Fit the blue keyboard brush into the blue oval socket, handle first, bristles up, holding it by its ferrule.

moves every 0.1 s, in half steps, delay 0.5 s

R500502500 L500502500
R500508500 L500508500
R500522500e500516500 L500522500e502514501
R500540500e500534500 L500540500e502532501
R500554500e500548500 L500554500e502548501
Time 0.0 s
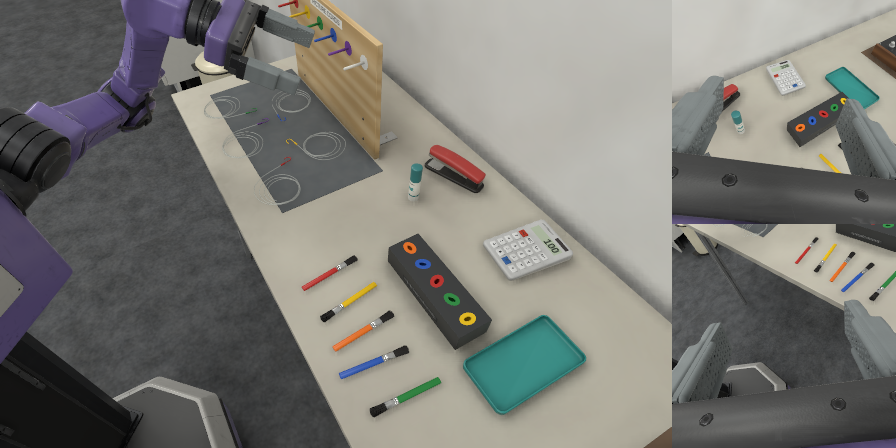C550 R445609265520548585596505474094e357585184 L485586400591540489482514403094e390627439

R500558500e500550500 L500558500e500550500
R500558500e500550500 L500558500e500550500
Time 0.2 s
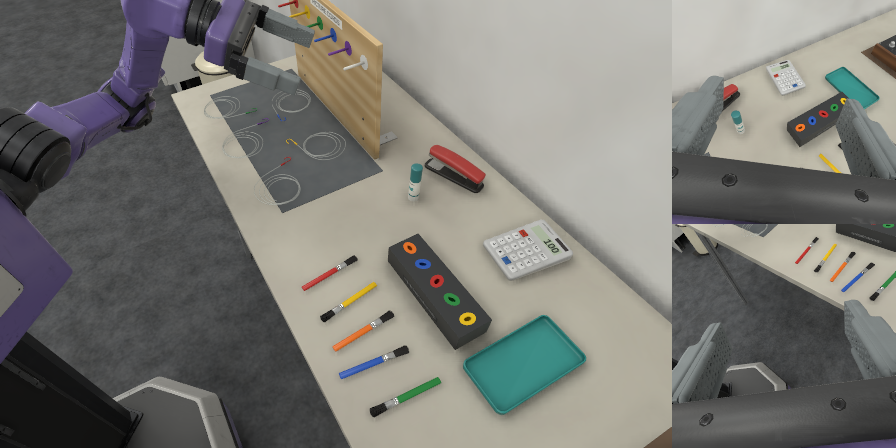C550 R445609265520548585596505474094e357585184 L485586400591540489482514403094e390627439

R500552500e500548500 L500552500e504546501
R500538500e500544500 L500540500e511538504
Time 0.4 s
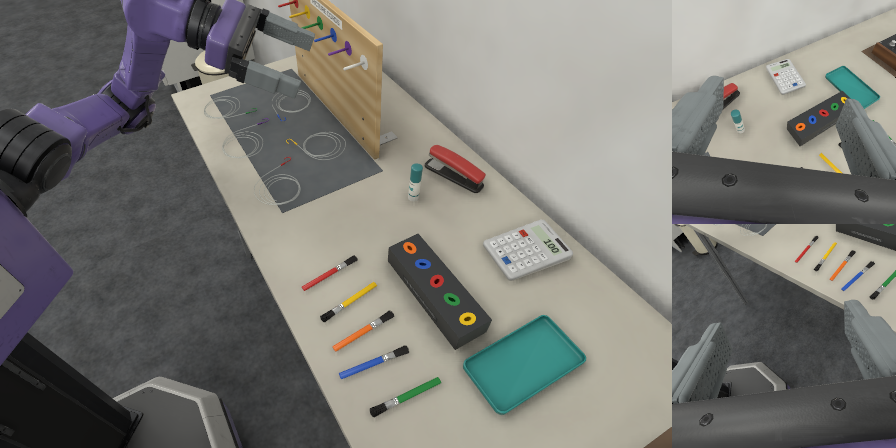C550 R445611265520548585596505474094e357585184 L485588400591540489482514403094e389628439

R500520500e499526502
Re500512500
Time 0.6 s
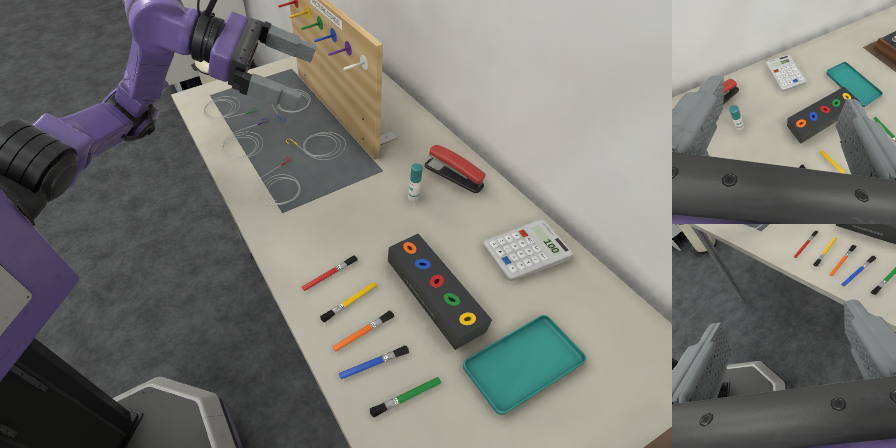C550 R445616265520548585596505474094e357590184 L485593400591540489482514403094e389633439

hold
R498504499
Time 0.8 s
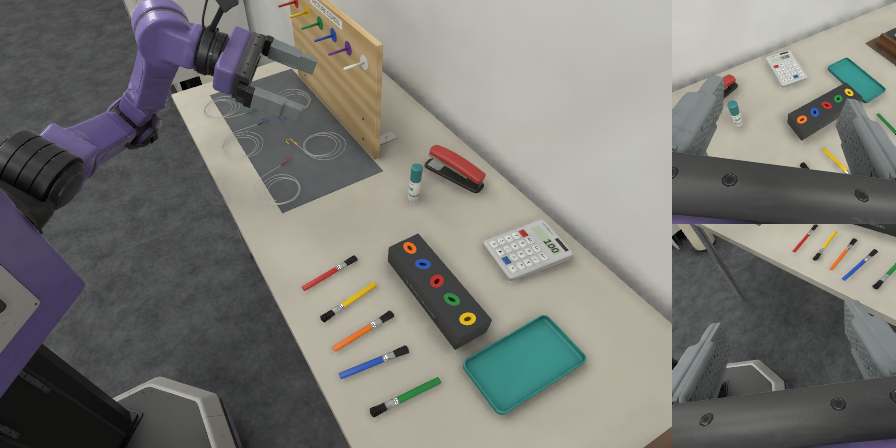C550 R445621265520548585596505474094e357595184 L485599400591540489482514403094e389638439

hold
L500504500
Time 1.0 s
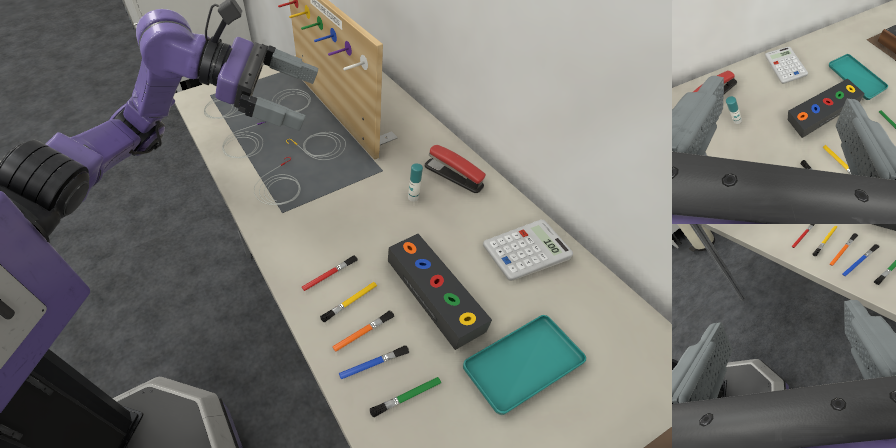C550 R445625265520548585596505474094e357601184 L485602400591540489482514403094e390643439

L501504498500500500460
L504508491500498504460
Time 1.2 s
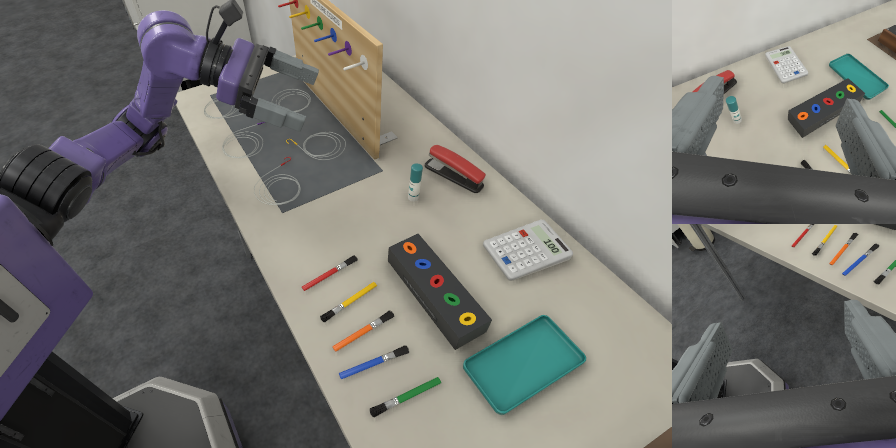C550 R445624265520548585596505474094e357601184 L485602400591540489482514403094e390643439

L505512481501494509462
L514522460503488519500
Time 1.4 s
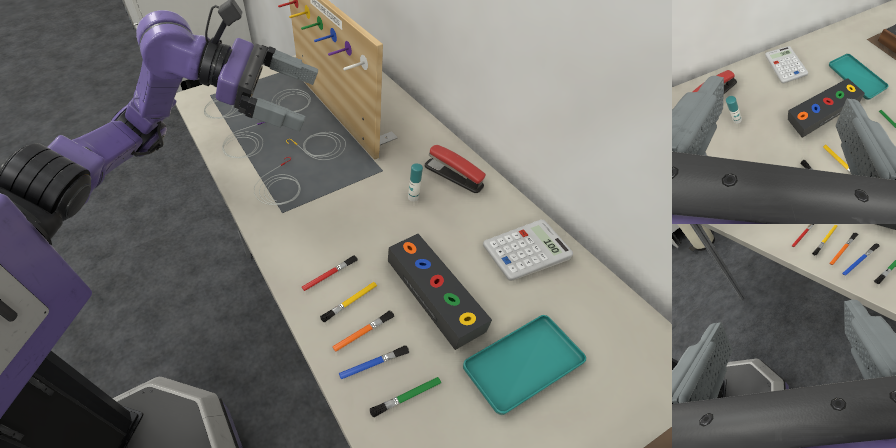C550 R445625265520548585596505474094e357601184 L485602400591540489482514403094e390643439

L521532442505484526500
L529540427503482531500
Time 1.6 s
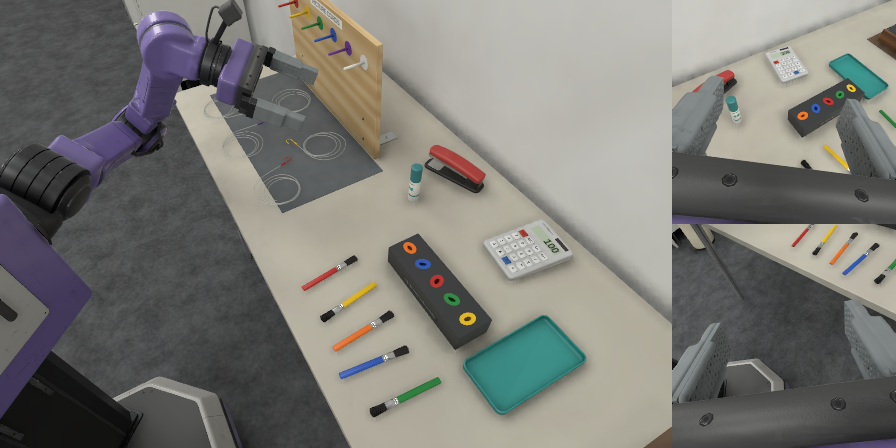C550 R445625265520548585596505474094e357601184 L485602400591540489482514403094e390643439

L532544420502478533500
L532546414499478534500
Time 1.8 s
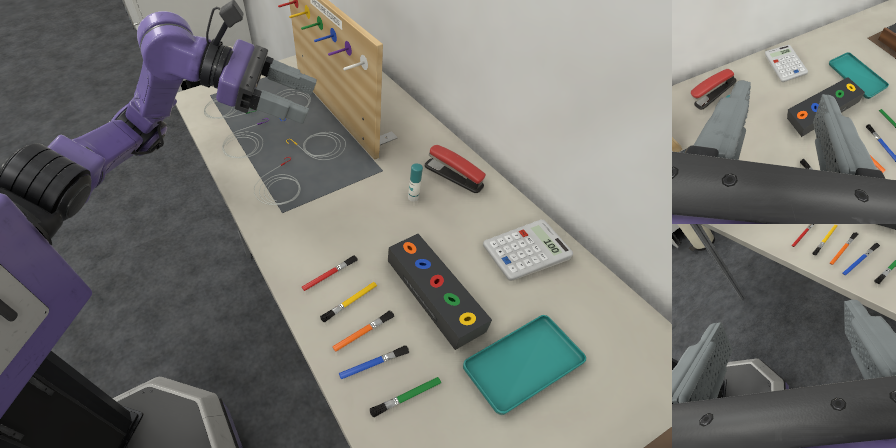C550 R445625265520548585596505474094e357601184 L486602399591541490483514402045e390643439

L533548410499476534500
L534552408497476535500
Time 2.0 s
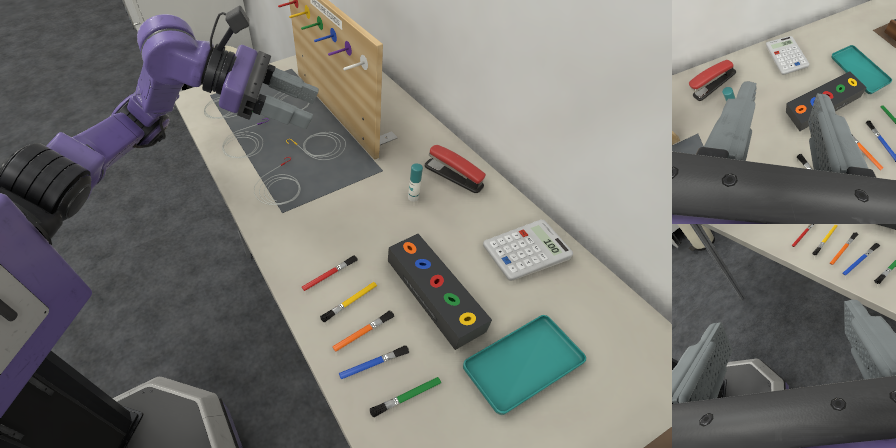C550 R445625265520548585596505474094e357601184 L487604395588547494486514402046e392638440

L535556406493476534500
L534566408491478533500
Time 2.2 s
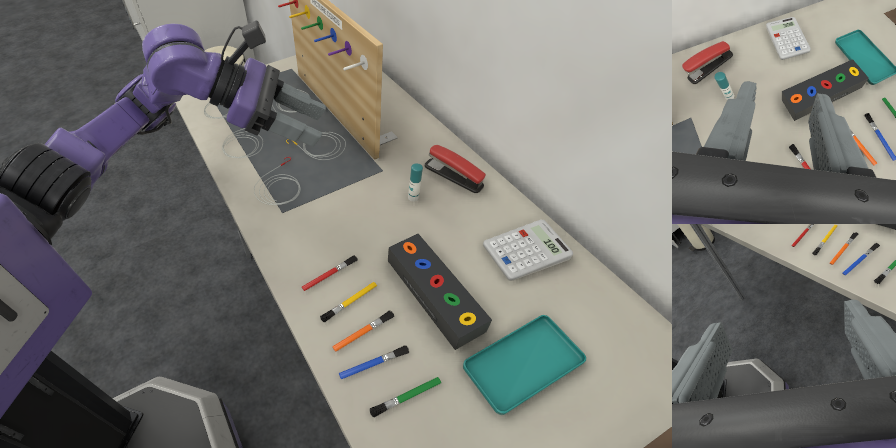C550 R445625265520548585596505474094e357601184 L490608388583556500491514401046e399629442

L533572410489480534500
L534582414487480533500
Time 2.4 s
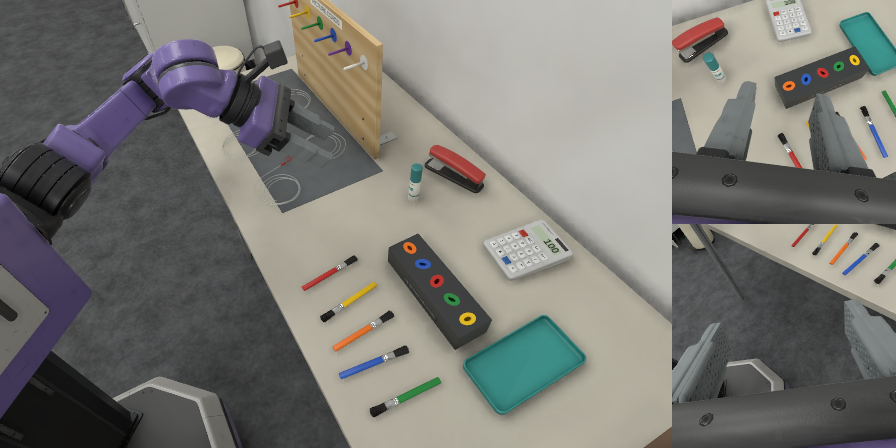C550 R445625265520548585596505474094e357601184 L493612380576565506497513401046e408617441

L532586418485480533500
L531592422482482534500
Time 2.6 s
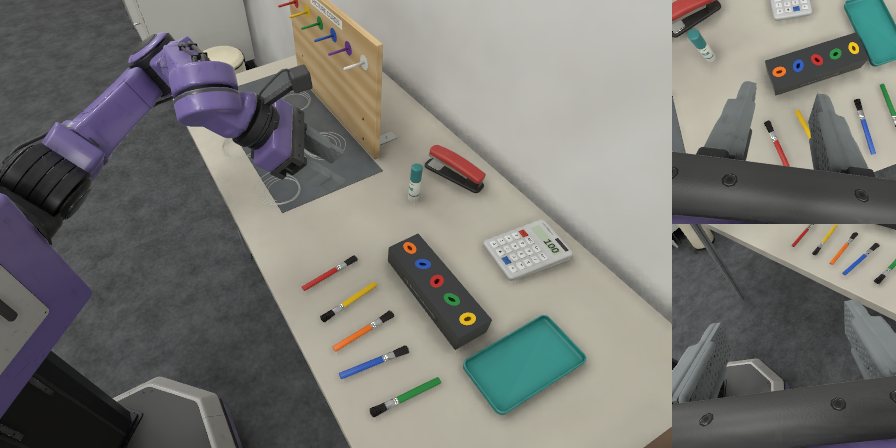C550 R445625265520548585596505474094e357601184 L496617371567573511504512401046e417606436

L529594426482482534500e562522425
L528598429482484534500e557532428
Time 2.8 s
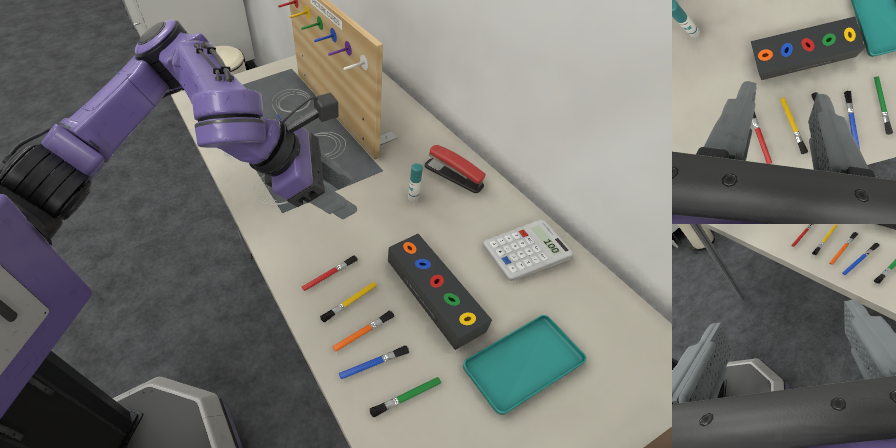C550 R445625265520548585596505474094e357601184 L500625361556582514511510401046e429595425

L526600433482484534500e552540428
L525598437483484532500e545542430
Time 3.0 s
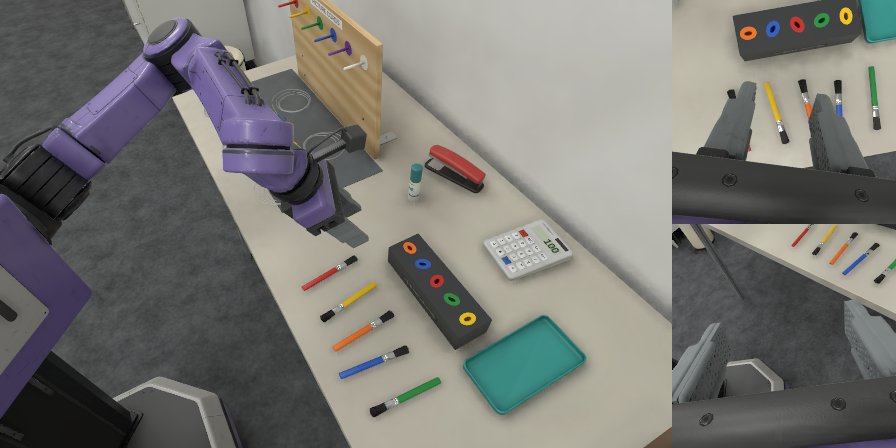C550 R445625265520548585596505474094e357601184 L503633353545588515518507402046e436593417

L522592444484486530500e540546432
R500502500 L517570457487490523500
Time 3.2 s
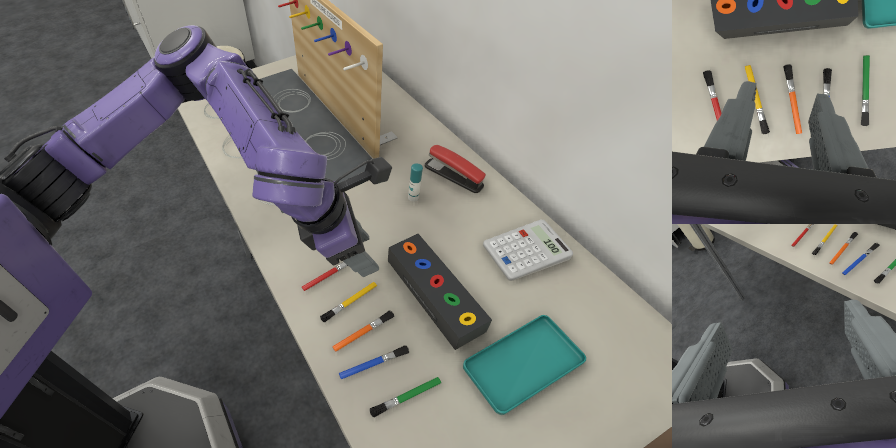C550 R445625265520548585596505474094e357601184 L505639347537592513522505402046e439593413

L513548473490494515500
L507524488
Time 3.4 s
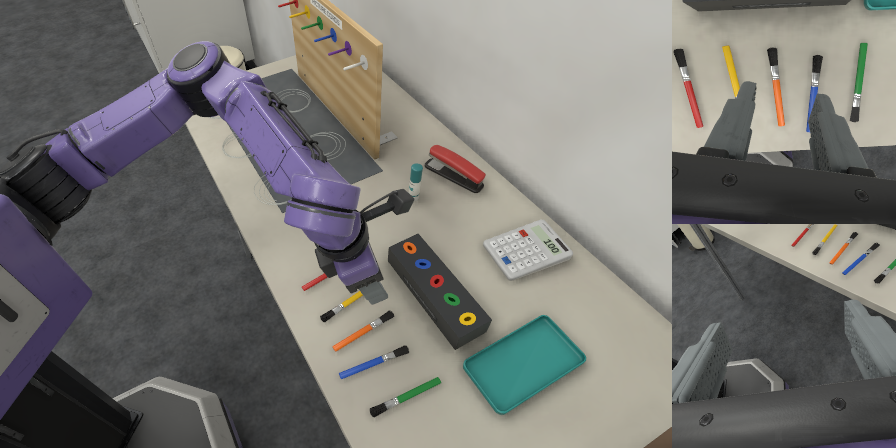C550 R445625265520548585596505474094e357601184 L509651339523597509528503404046e447598402

hold
L500502500498500499500
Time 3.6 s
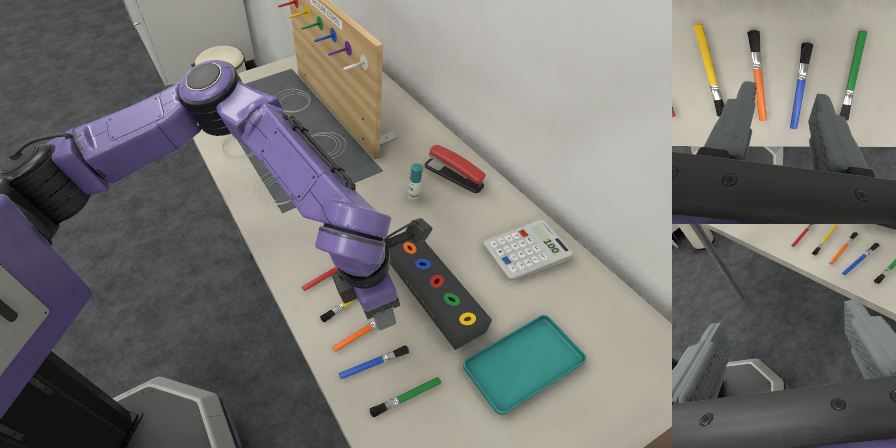C550 R445625265520548585596505474094e357601184 L511659334512599506533502406046e451602396

L500502500
hold
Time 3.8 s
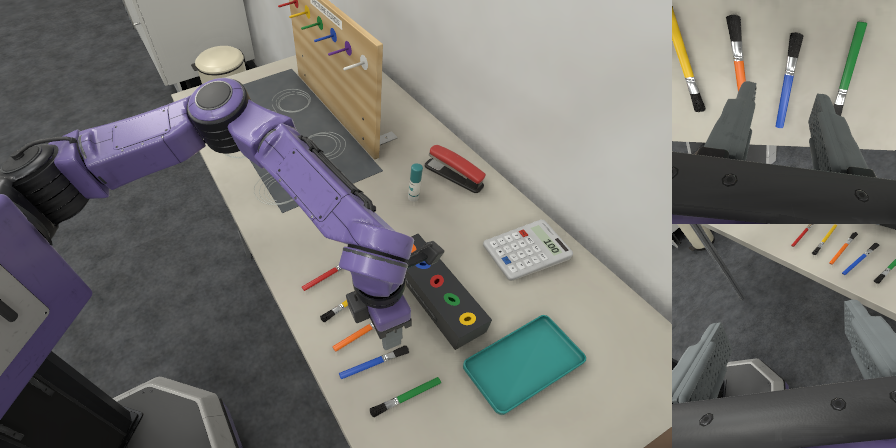C550 R445625264520548585596505474094e357601184 L512664330506600503535501406046e453605392

hold
hold
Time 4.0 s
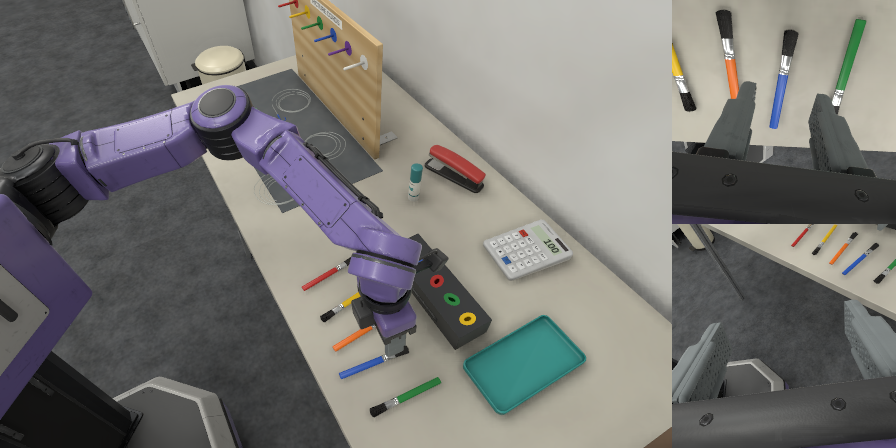C550 R445625265520548585596505474094e357601184 L512666330505600502536500407046e453606391

hold
L502504501
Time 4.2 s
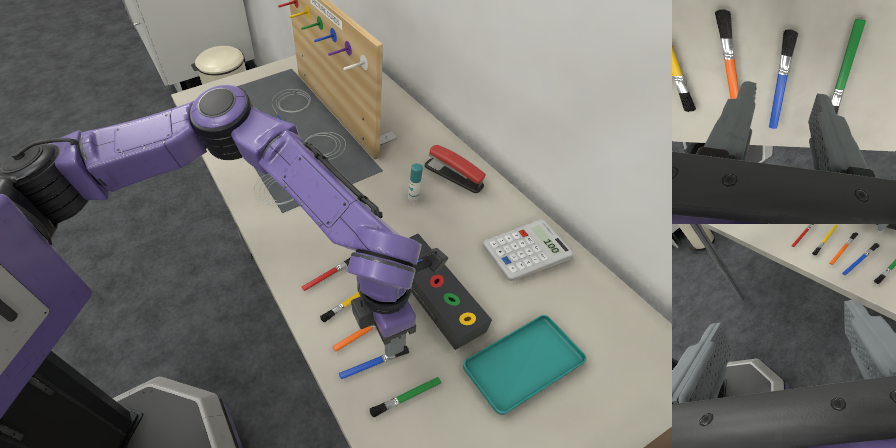C550 R445625265520548585596505474094e357601184 L512665330505600502536500407046e453606391

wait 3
L498512499497500507479
L498526499494500515500
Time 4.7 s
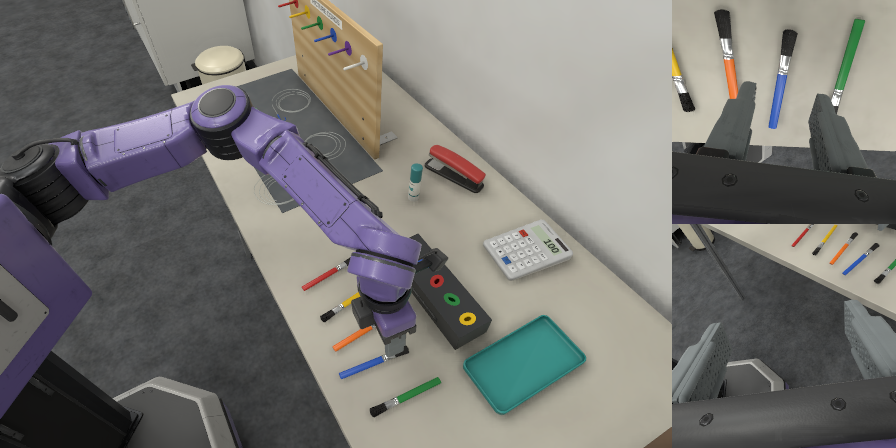C550 R445625265520548585596505474094e357601184 L512666330505600502536500407046e453606391

L498548499490500526500
L500564500489500532500
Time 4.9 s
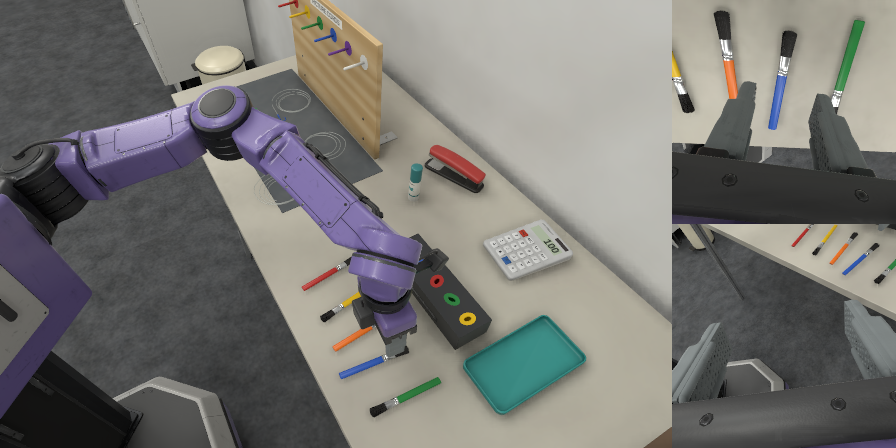C550 R445625265520548585596505474094e357601184 L512666330505600502536500407046e453606391

L498572499489500534500
L496570499488500530500
L494556498492500520500
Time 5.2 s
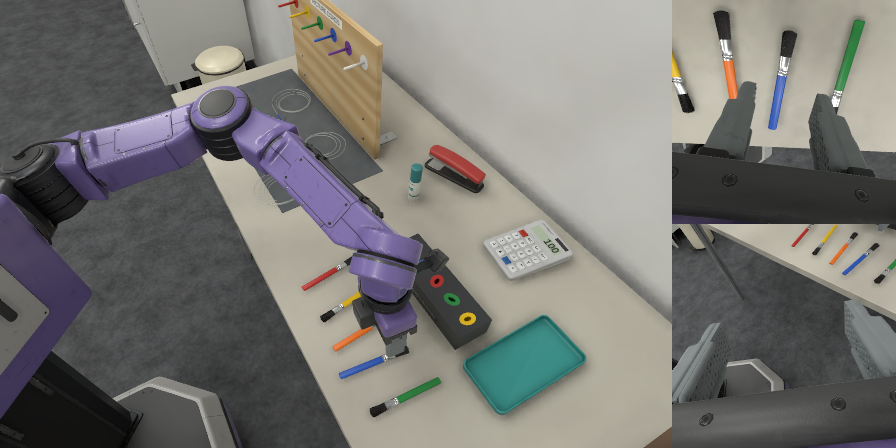C550 R445625265520548585596505474094e357601184 L512666330504600501536500407044e453606391

L494542500
L496522499499500504500
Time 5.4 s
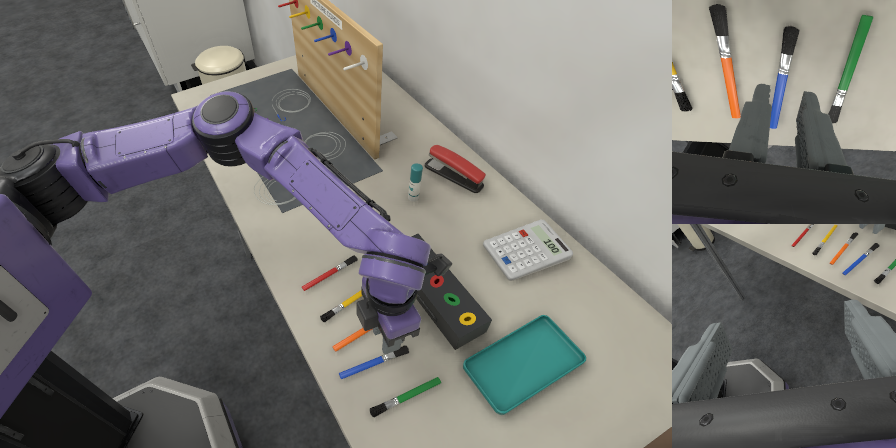C550 R445625265520548585596505474094e357601184 L512670330497600498536500407025e454608389

hold
hold
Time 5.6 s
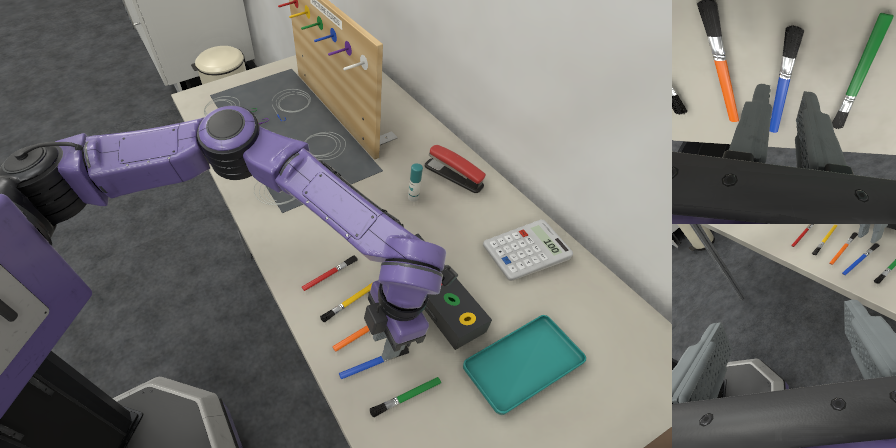C550 R445625265520548585596505474094e357601184 L512676330485599495536501407025e455613385

hold
L502508501
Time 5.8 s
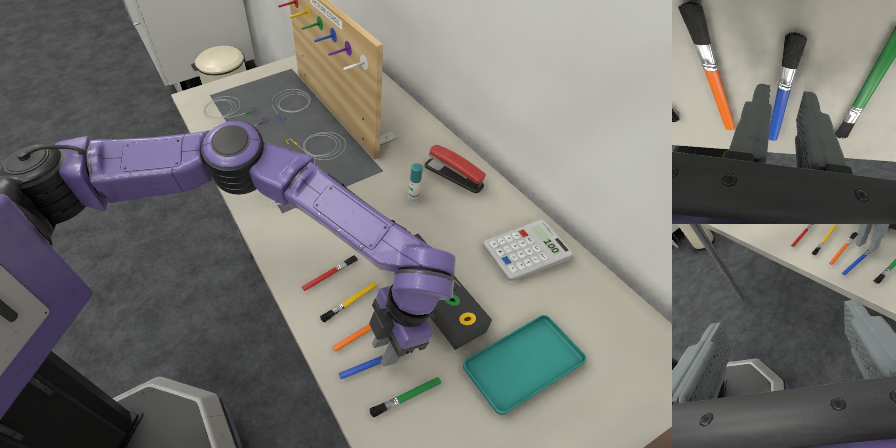C550 R445625264520548585596505474094e357601184 L512682330477597492536501407025e456616381

L502512501499500497500
L500514500
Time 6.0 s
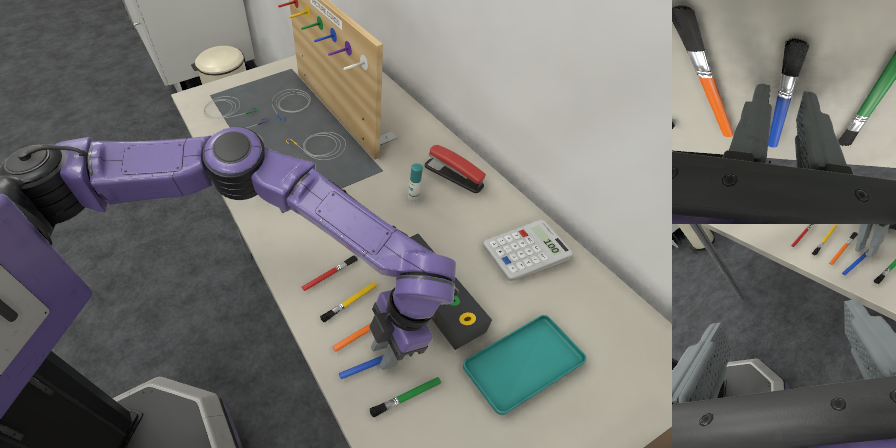C550 R445625265520548585596505474094e357601184 L511685329475597491536501407025e456618381

L500514500
hold
hold
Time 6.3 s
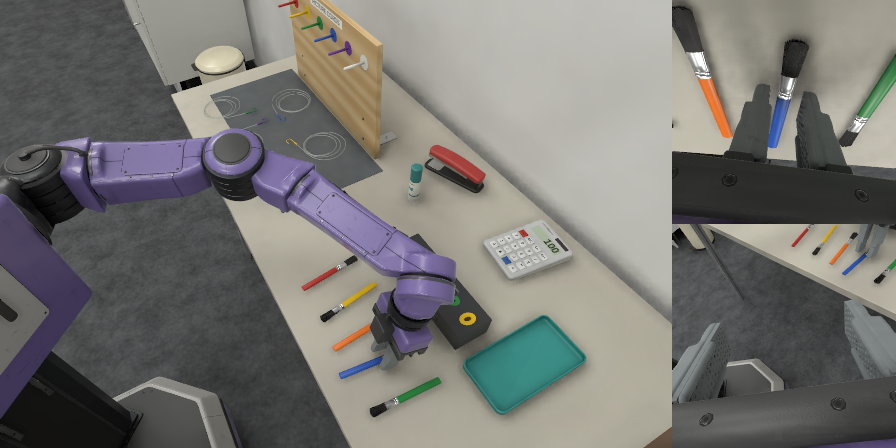C550 R445625265520548585596505474094e357601184 L511685329475596491536501407025e456618380

hold
L500506500500498500497
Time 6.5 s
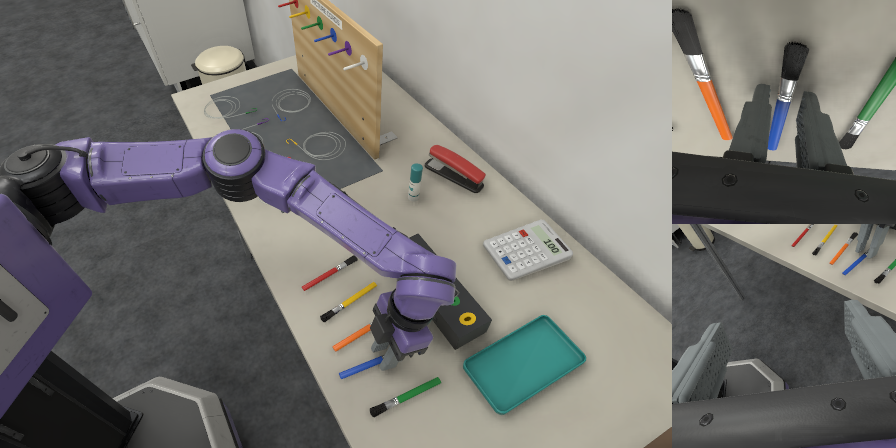C550 R445625265520548585596505474094e357601184 L511686329476597491536500407025e456618380

hold
hold
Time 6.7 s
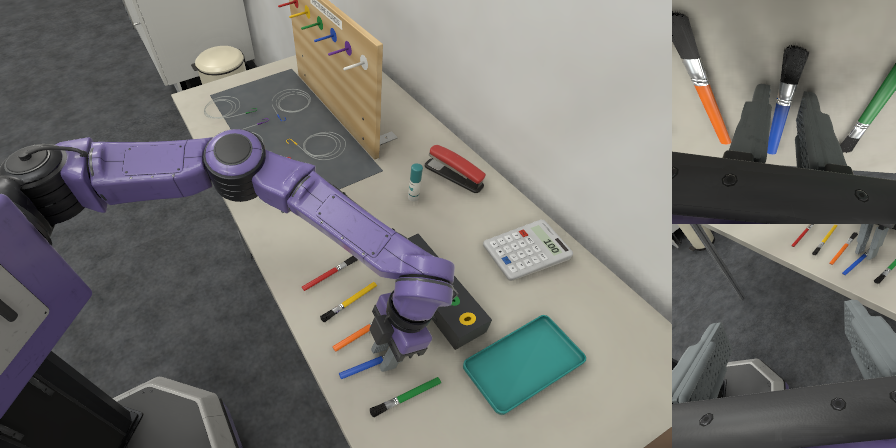C550 R445625265520548585596505474094e357601184 L511687329476597491536500407025e456619381

L501506498500500500497
hold
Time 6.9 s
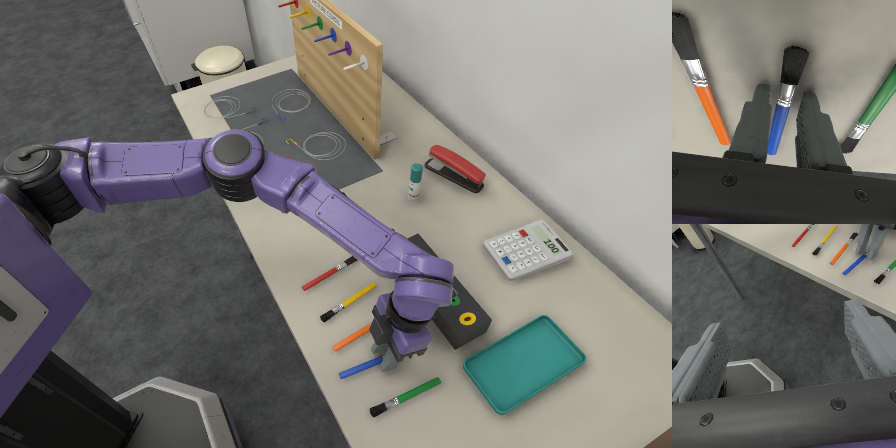C550 R445625265520548585596505474094e357601184 L511687329476597491536500407025e456619381

L501506498500502500497
hold
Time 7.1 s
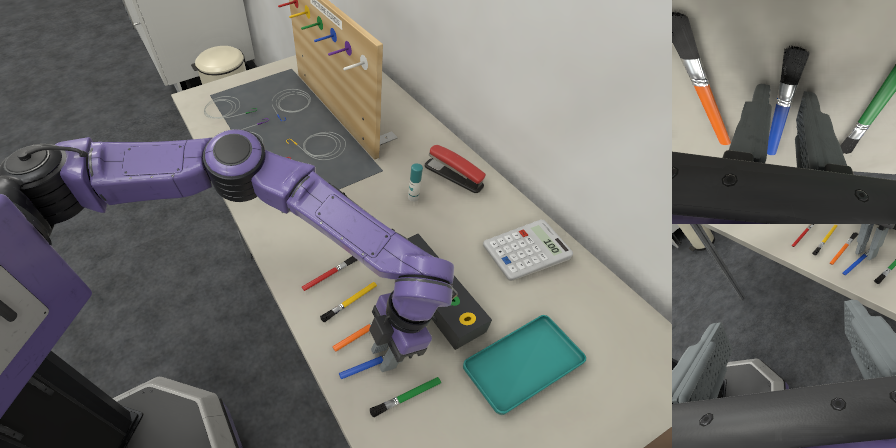C550 R445625265520548585596505474094e357601184 L511687330477597491536500407022e456619381

L500506500500500500497
hold
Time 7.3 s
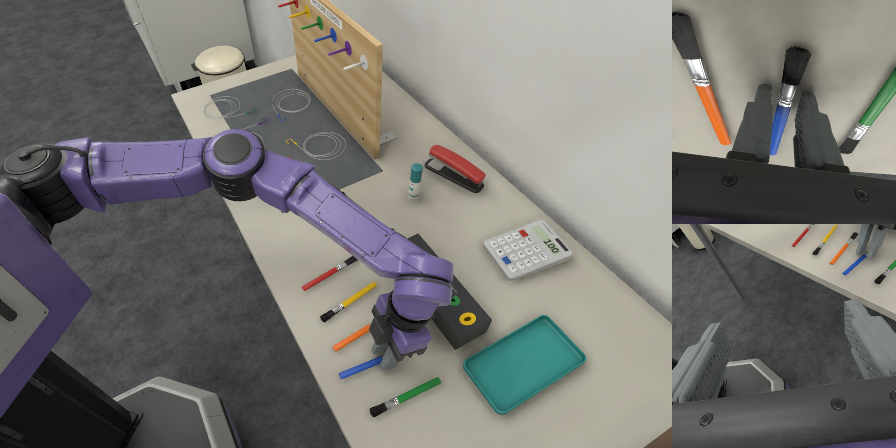C550 R445625265520548585596505474094e357601184 L511687330477597491537500407020e456619381

L500506500500500500497
hold
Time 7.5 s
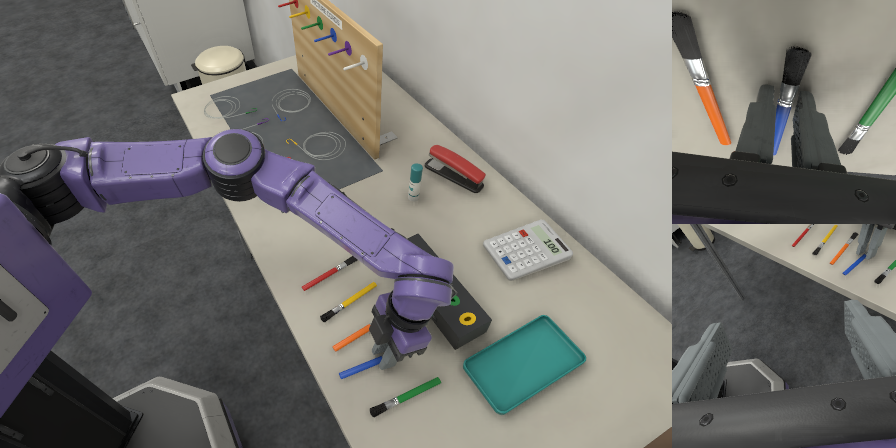C550 R445625265520548585596505474094e357601184 L511687330477597491537500407017e456619381

L500506500499500502497
hold
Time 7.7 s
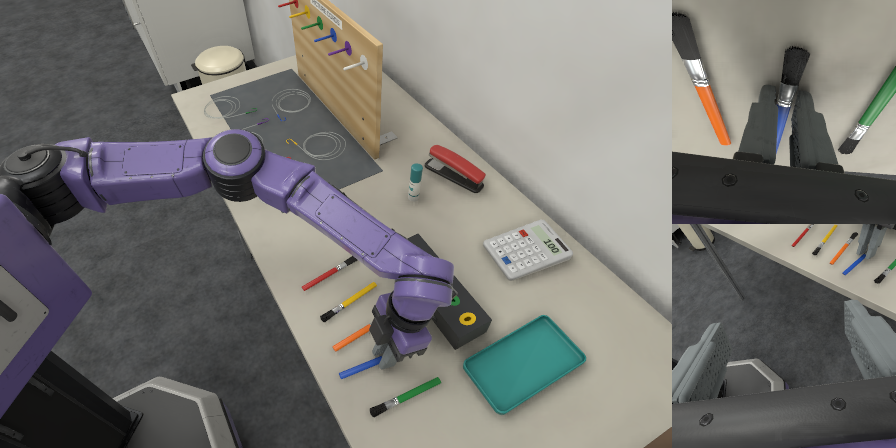C550 R445625264520548585596505474094e357601184 L511687330477597491536500407014e456619381

hold
hold
L500498500500500500494
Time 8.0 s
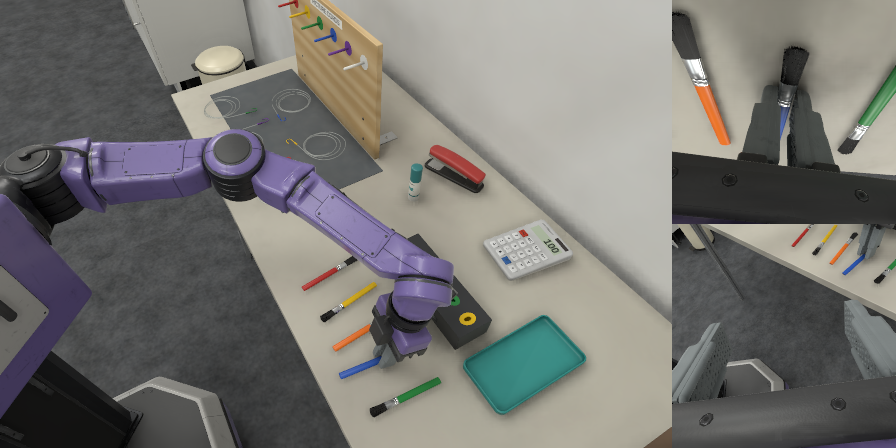C550 R445625264520548585596505474094e357601184 L511687329477597491536500407013e456619381

L500488500501500498494
L503468503503498497494
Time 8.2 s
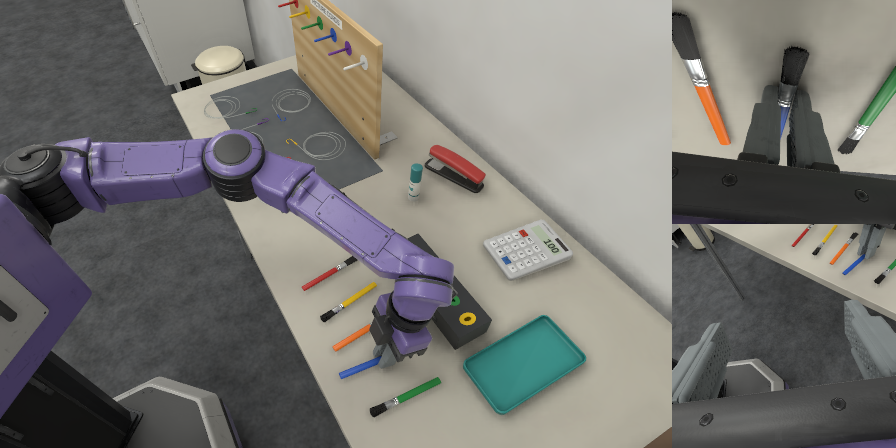C550 R445625265520548585596505474094e357601184 L511687329476597491536500407012e456619381

L506450507507496492500
L510438513516490487500
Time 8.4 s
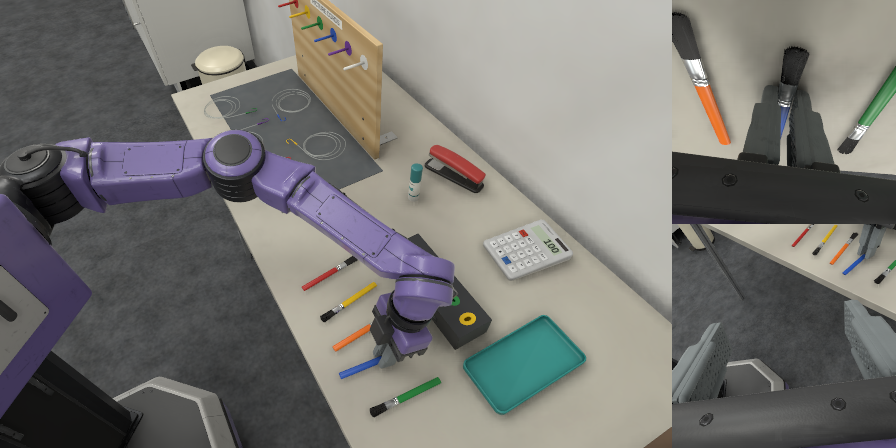C550 R445625265520548585596505474094e357601184 L511687329476597491536500407012e456619380

L514432519522486483500
L518432524525484480500
